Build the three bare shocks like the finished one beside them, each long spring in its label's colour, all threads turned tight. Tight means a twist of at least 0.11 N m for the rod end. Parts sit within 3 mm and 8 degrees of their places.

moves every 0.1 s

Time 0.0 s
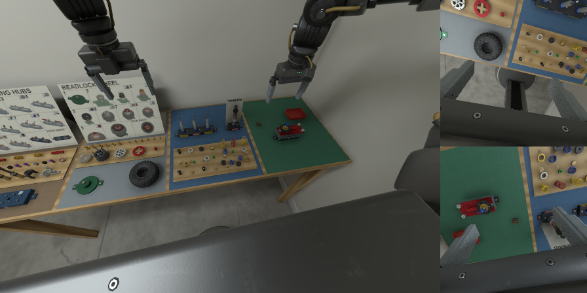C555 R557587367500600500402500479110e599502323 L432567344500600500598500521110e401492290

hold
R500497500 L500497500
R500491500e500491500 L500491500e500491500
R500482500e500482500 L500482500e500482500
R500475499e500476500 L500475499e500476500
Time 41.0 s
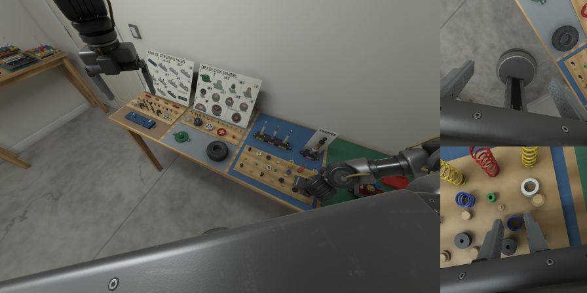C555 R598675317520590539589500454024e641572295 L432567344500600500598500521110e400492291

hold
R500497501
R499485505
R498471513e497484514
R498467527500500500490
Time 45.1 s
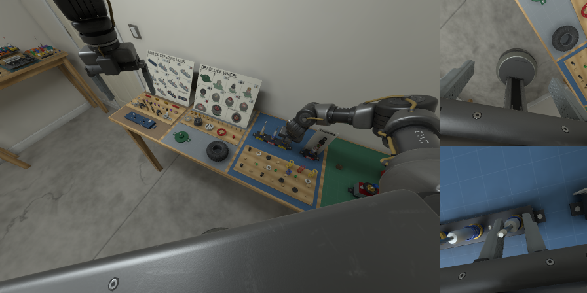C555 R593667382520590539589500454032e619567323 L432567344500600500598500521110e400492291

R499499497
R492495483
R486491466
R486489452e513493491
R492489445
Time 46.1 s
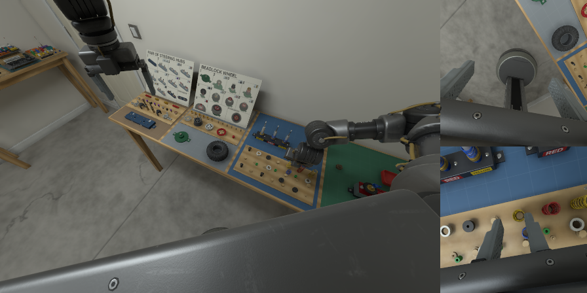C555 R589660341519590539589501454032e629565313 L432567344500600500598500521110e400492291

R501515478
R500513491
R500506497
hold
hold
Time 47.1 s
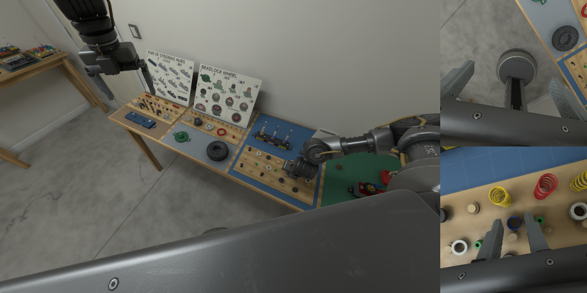C555 R589674335520590539589500454032e629573311 L432567344500600500598500521110e400492290

hold
hold
hold
R500500500500500500483
hold
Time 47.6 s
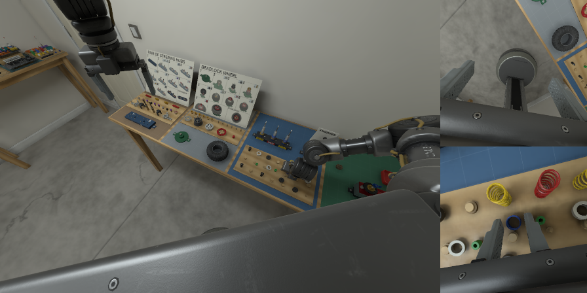C555 R589675335520590539589500454032e629574311 L432567344500600500598500521110e401492291

hold
hold
hold
hold
R500497500
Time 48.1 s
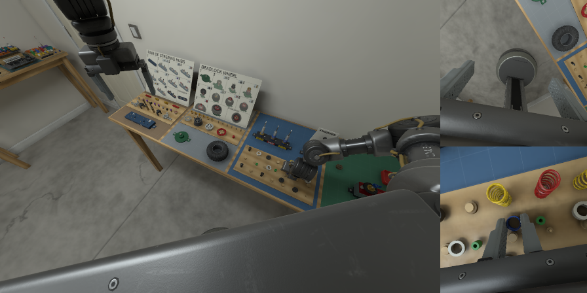C555 R589675335520590539589500454021e629574311 L432567344500600500598500521110e400492291

R500481501500500500490
R499463503
R494453512e493473516
R489454524
R484463538
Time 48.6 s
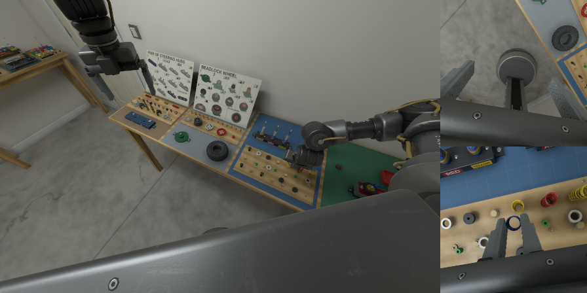C555 R586656342519590539589501454021e627564316 L432567344500600500598500521110e400492291

R481474547e476478526
R479480552e472477527
R479480552e473481523
R478480552e474484521
R478480552
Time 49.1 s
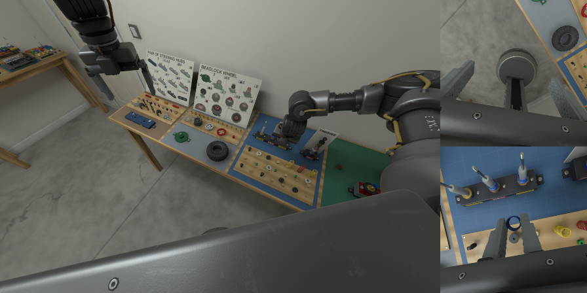C555 R575646368520590538589500454021e614554328 L432567344500600500598500521110e400492290

R478481551
R478482551
R479486549
R481491546
R485497536
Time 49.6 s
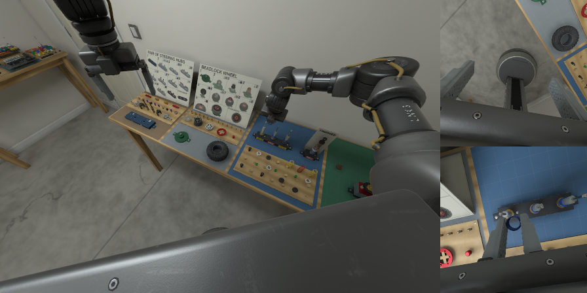C555 R564639393520590538589500454021e599551336 L432567344500600500598500521110e400492290

R490500524
R495501511
hold
hold
hold
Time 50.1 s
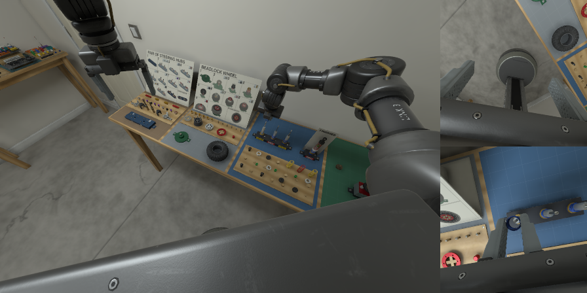C555 R562639397520590539589500454021e593552339 L432567344500600500598500521110e400492291

R500513500
R500525501
R499532501
R500530501e493516501
R501528499
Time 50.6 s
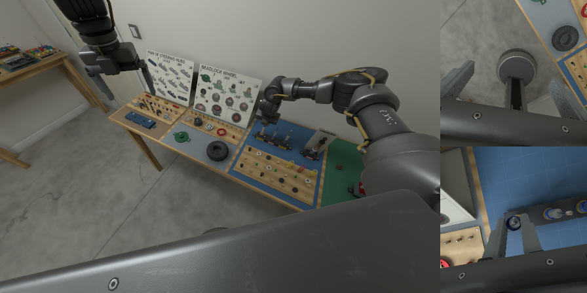C555 R562652398520590539589500454021e591558339 L432567344500600500598500521110e400492290

R500525499
R499526499
R500528500
R501525500
R500519500
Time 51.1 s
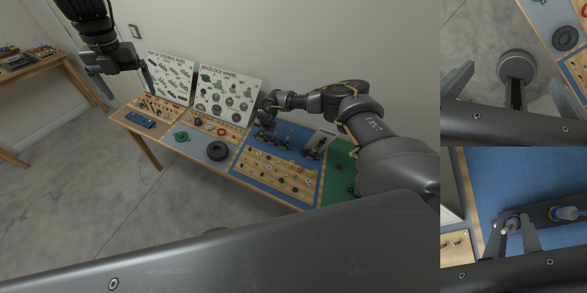C555 R562665398520590539589500454021e588567338 L432567344500600500598500521110e401492290

R499510500
R500503499
hold
hold
R500500500500500500515
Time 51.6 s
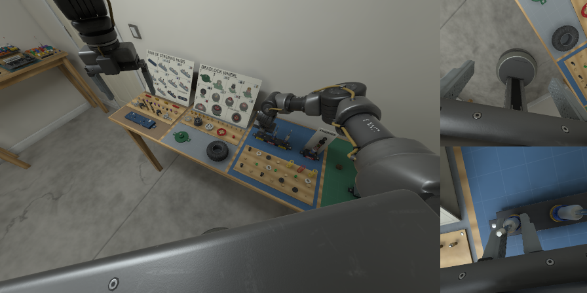C555 R562667398520590539589500454021e588569338 L432567344500600500598500521110e400492291

hold
hold
hold
R498499497
R492496485
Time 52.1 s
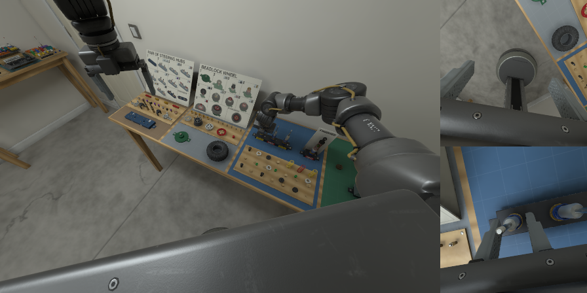C555 R562667397520590539589500454036e588569338 L432567344500600500598500521110e400492290

R486493471
R484494458
R486496451e507498498
R489499450e504501498
R492501453e503501499
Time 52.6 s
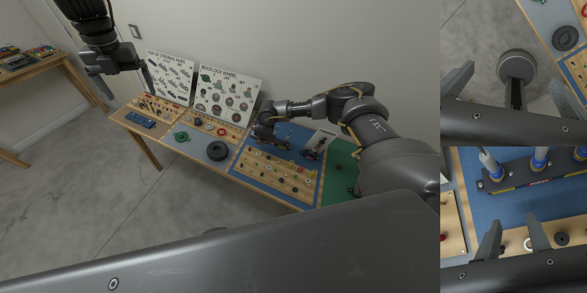C555 R555665375520590539589501454036e592568337 L432567344500600500598500521110e400492291

R495502462e500504499
R496502472
R497501485
hold
hold
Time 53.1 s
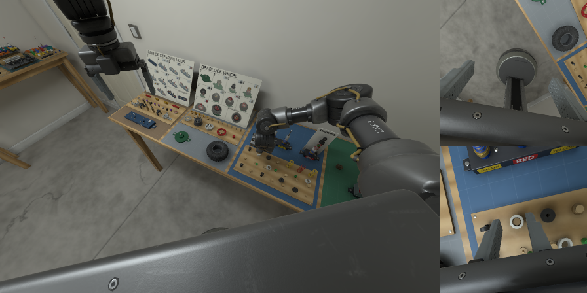C555 R554665364520590539589500454036e591569337 L432567344500600500598500521110e401492291

hold
R500514500
R501526501
R501529501
R501522501
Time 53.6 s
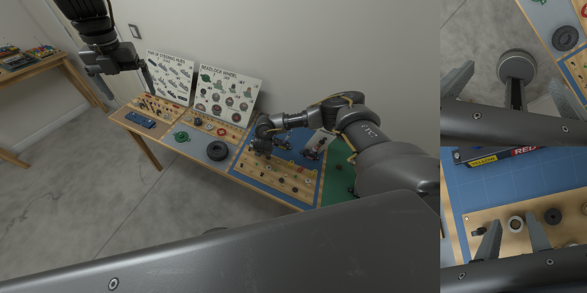C555 R554674365520590539589500454036e590574336 L432567344500600500598500521110e400492291

R500513500
hold
R500500499
hold
hold
hold
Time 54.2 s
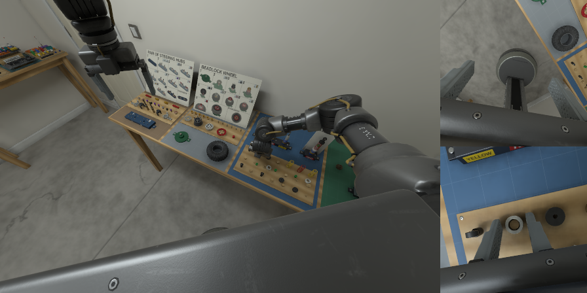C555 R554676365520590539589500454036e590577335 L432567344500600500598500521110e400492291

R500500500500500500483
hold
hold
hold
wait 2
R501491502500500500490
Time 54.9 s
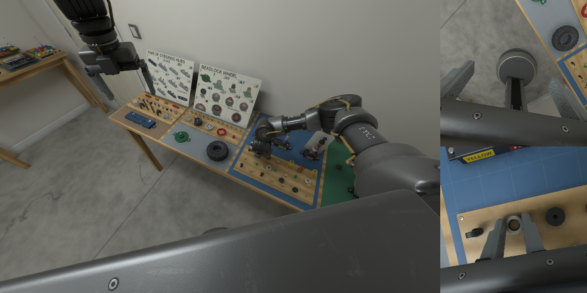C555 R554677365520590539589500454025e590577335 L432567344500600500598500521110e400492291

R501476505
R503464513
R505460522
R508460529e506470504
R509460533e504468504
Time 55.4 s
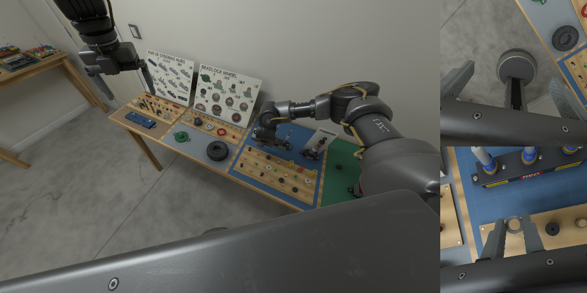C555 R556660373520590539589500454025e594565337 L432567344500600500598500521110e401492291

R509461534e506473502
R509462534e504477501
R510467534e502480501
R510476535e496485502
R509486532
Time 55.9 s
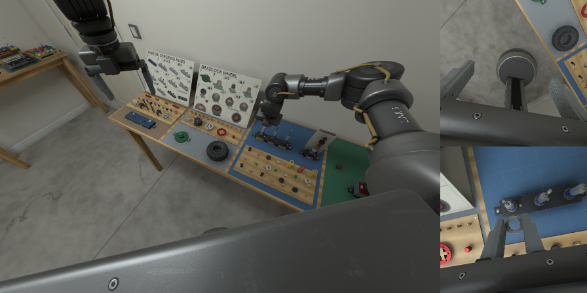C555 R561643391520590538589500454025e595554338 L432567344500600500598500521110e400492291

R506495525
R504500516
hold
hold
hold
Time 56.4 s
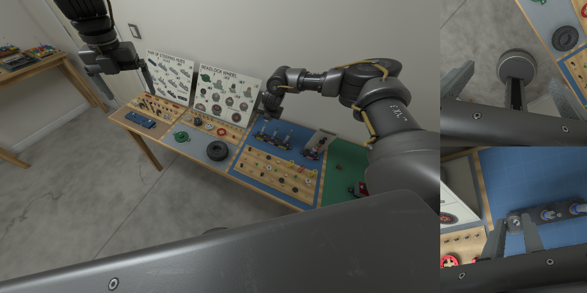C555 R563641398520590539589500454025e593553338 L432567344500600500598500521110e401492290

hold
R499513500
R499526500
R499533500
R500531501
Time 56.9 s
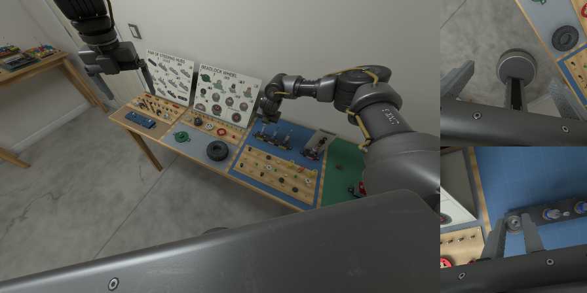C555 R562650398520590539589500454025e591558339 L432567344500600500598500521110e401492290

R500529500
R500526499
R500521499
R500518499
R499511500
